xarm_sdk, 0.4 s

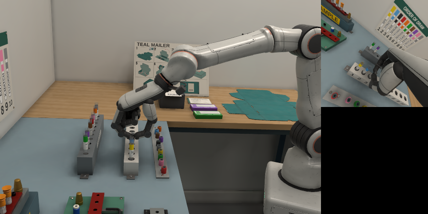R 625 335 81, 6 0 -100, 92 38 5, 0, tips 24 50 155, 26 79 157, 9 64 89, -15 61 79, -31 60 72. Camera 268 1184 514, 29 -90 -33, -95 -32 6
arm.set_servo_cartesian([625.2, 335.2, 80.6, 176.9, 1.0, 112.5])
arm.set_gripper_position(0)
arm.move_thumb(24.3, 50.5, 154.6)
arm.move_index(26.0, 79.3, 156.5)
arm.move_middle(9.3, 64.2, 89.3)
arm.move_ring(-14.7, 61.2, 79.3)
arm.move_little(-31.2, 59.8, 72.0)

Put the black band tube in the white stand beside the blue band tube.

arm.set_servo_cartesian([625.8, 335.3, 78.4, 176.9, 1.0, 112.5])
arm.set_gripper_position(34)
arm.move_thumb(24.1, 46.1, 153.7)
arm.move_index(24.9, 82.7, 155.7)
arm.move_middle(9.3, 64.3, 89.3)
arm.move_ring(-15.0, 61.7, 79.0)
arm.move_little(-30.6, 59.7, 71.9)
